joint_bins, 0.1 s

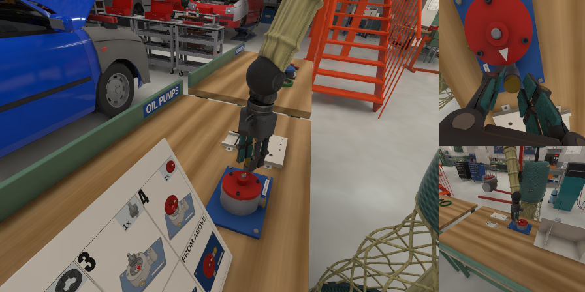R joints 142 4 16 124 -33 -23 -6, 593 -115 96, -1 0 -100, 74 -68 -1, 34. Torso joints 674. Base. Camera 633 423 477, 8 -83 -55, -99 -14 8

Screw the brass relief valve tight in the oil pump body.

125 136 134 128 110 122 99 78 128 128 128 128
